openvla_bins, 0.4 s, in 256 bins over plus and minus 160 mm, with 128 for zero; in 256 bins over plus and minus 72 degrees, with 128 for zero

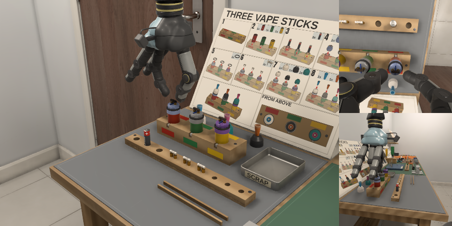R 7 -55 907, 3 91 42, -70 -28 66, 27, tips 0 -26 176, 30 123 158, 0 24 178, -30 125 157. Camera 448, -3 -91 -42

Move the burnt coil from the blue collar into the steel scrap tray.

128 137 133 128 128 128 45 128 128 128 128 128 128 128 128 128 128 128 128
